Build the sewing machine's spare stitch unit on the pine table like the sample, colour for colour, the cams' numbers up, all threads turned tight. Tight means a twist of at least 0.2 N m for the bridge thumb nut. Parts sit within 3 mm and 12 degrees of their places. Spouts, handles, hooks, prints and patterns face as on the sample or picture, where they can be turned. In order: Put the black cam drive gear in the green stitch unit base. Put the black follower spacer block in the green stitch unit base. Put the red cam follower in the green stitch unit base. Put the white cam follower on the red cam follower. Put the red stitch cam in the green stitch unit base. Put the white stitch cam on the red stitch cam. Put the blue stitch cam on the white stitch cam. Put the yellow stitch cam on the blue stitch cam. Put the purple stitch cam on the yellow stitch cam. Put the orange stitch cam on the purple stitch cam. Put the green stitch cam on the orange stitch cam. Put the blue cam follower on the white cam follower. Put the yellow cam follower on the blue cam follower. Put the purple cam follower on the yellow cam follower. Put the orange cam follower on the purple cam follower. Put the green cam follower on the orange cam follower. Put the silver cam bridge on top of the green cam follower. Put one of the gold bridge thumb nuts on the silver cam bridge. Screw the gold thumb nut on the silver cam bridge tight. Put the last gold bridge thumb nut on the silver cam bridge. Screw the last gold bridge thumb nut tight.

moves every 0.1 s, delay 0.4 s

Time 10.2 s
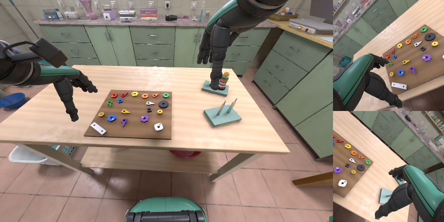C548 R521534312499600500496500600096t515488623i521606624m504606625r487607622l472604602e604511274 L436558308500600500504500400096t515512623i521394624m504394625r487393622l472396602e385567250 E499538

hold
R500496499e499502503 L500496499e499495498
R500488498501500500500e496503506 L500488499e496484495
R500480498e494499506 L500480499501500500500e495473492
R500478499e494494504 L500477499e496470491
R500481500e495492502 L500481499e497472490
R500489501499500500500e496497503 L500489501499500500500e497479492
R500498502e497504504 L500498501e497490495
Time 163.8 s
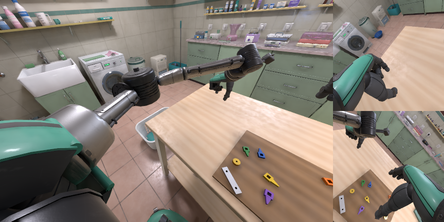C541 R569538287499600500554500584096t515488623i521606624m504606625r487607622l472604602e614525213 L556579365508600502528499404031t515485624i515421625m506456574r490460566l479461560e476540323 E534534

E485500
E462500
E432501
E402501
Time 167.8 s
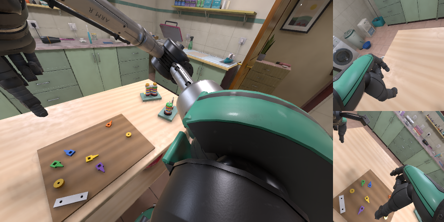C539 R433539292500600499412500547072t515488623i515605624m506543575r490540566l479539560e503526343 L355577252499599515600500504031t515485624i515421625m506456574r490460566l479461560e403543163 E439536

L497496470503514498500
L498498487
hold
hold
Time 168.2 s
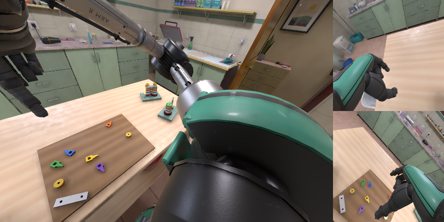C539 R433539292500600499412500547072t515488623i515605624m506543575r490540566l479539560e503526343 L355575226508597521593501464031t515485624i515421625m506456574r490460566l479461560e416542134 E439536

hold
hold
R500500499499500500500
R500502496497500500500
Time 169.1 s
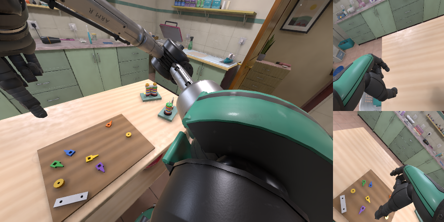C539 R433539292500600497412501547072t515488623i515605624m506543575r490540566l479539560e503526343 L354574219512597523588500453031t515485624i515421625m506456574r490460566l479461560e420541128 E439536

R501511466472504493500e501507501
R501507462468506491500e502508502
R502503459464509489500e503508502
R502497459460512485500e502509501
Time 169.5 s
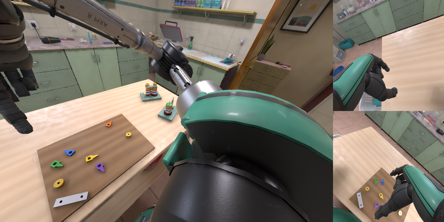C539 R432543283504597477413515547072t515488623i515605624m506543575r490540566l479539560e503527343 L354574219512597523588500453031t515485624i515421625m506456574r490460566l479461560e420541128 E439536

R500489460457515481500e503510502
R497481463454518477500e504510502
R491474470451521472500e505511502
R484469479449524467500e505512502
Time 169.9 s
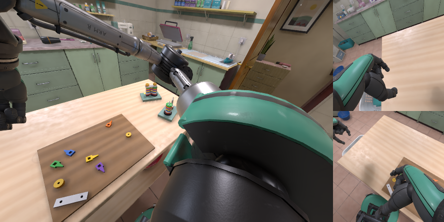C539 R433545265512575436421547540072t515488623i515605624m506543575r490540566l479539560e503530343 L354574219512597523588500453031t515485624i515421625m506456574r490460566l479461560e420541128 E439536

R476467491448526461500e505513502
R466469505446527456500e504514501
R456473519445528453500e505512501
R449481531444529451500e504511501
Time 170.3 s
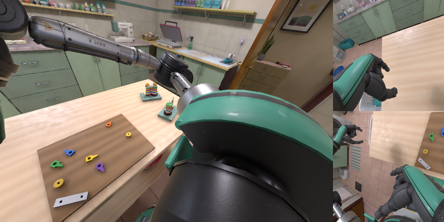C539 R432536248506515401453587511072t515488623i515605624m506543575r490540566l479539560e504534344 L354574219512597523588500453031t515485624i515421625m506456574r490460566l479461560e420541128 E439536

R447491540445529450500
R449504547445528451500
R453518552445527452500
R459533555444527453500
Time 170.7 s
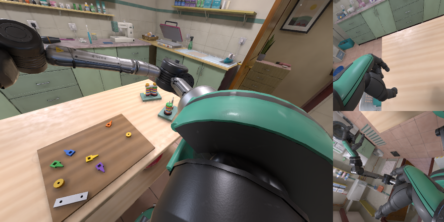C539 R416520250456454422505585447072t515488623i515605624m506543575r490540566l479539560e506539345 L354574219512597523588500453031t515485624i515421625m506456574r490460566l479461560e420541128 E439536

R468546555444528454500
R479557550445529455500e501507499
R489559543448530459500e500505499
R499553536453531465500e498504499
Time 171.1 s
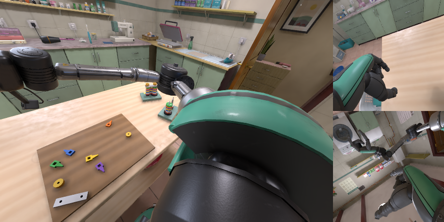C539 R392522271405472487511510401072t515488623i515605624m506543575r490540566l479539560e507542345 L355574219512597523588500453031t515485624i515421625m506456574r490460566l479461560e420541128 E439536

R506549529457531469500e497503499
R512542522462531473500e496500499
R516533517467531477500e494499498
R518525513472531481500e493499498
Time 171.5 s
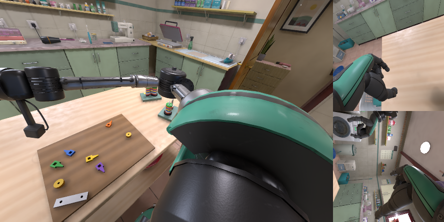C539 R381547293413544521456447428072t515488623i515605624m506543575r490540566l479539560e507546344 L354574219512597523588500453031t515485624i515421625m506456574r490460566l479461560e420541128 E439536

R519519511476531484500e492498498
R520515509480530486500e493497498
R521513508483528487500e493498498
R521510507486526489500e494498498
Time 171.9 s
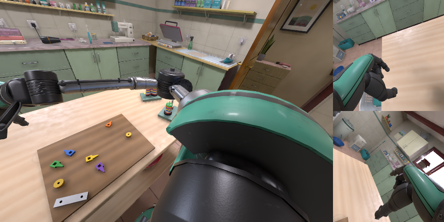C539 R387567303449585514414450490072t515488623i515605624m506543575r490540566l479539560e505546344 L354574219512597523588500453031t515485624i515421625m506456574r490460566l479461560e420541128 E439536

R520508506488524491500e494498498
R518505505491521492500e494498498
R517505504493519493500e495498499
R515503503495516494500
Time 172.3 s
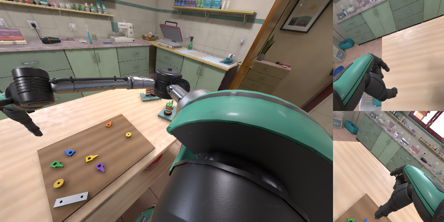C539 R396575307473596502413475541072t515488623i515605624m506543575r490540566l479539560e503546343 L354574219512597523588500453031t515485624i515421625m506456574r490460566l479461560e420541128 E439536

R513502503497513495500
R510501502498510496500
R507501501498507498500
R504500500499504499500
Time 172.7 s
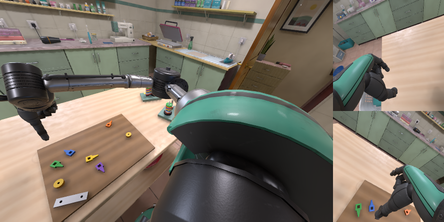C539 R405579309485599494429493570072t515488623i515605624m506543575r490540566l479539560e501545343 L354574219512597523588500453031t515485624i515421625m506456574r490460566l479461560e420541128 E439536

hold
hold
hold
hold
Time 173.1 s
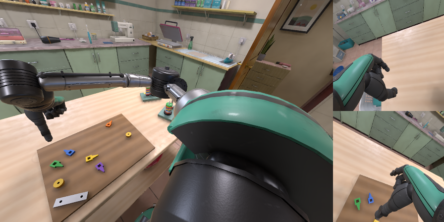C539 R409579310489599492440499580072t515488623i515605624m506543575r490540566l479539560e500545342 L354574219512597523588500453031t515485624i515421625m506456574r490460566l479461560e420541128 E439536

R501508499499507501500t500502501i500492502
R502518498499514502500t500507502i500487502
R502527497499521502500t500512501i500484501
R502532496499525503500t500513501i500488500e484514490
R502535495499528504500i500489500e483517488
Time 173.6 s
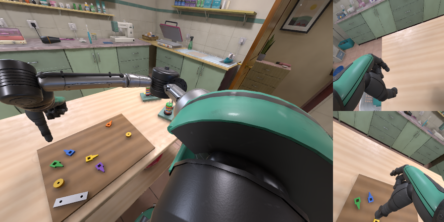C539 R410579310489599492442500581072t515488623i515605624m506543575r490540566l479539560e500545342 L354574219512597523588500453031t515485624i515421625m506456574r490460566l479461560e420541128 E439536

R503536494499529505500i500488500e482521485
R503537494500529504500t500504499i500488500e482523483
R502534495500527504500t500508499i500490500
R502529496500523504500t500509500i500495500
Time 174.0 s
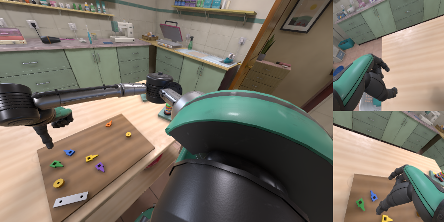C539 R410590309484599494467500594052t515499626i515588625m506543575r490540566l479539560e495550339 L354574219512597523588500453031t515485624i515421625m506456574r490460566l479461560e420541128 E439536

R502522497501518503500t500510500i500497500
R501512498501510501500t500511500
Rt500506500
Rt501506499i501491498m500500499r500501499l500500499
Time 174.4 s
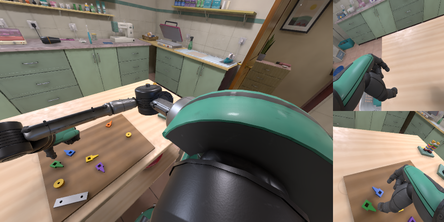C539 R411605307477597502508500600037t515507625i515575626m506543575r490540566l479539560e488560332 L354574219512597523588500453031t515485624i515421625m506456574r490460566l479461560e420541128 E439536

Rt500501500i500499500m500501500r500501500
Rt500505499i500496499
Rt501514497i501490497m500500498r500500498l501501498
R499503502t499501500i499502500m500499500r500500501l501500500
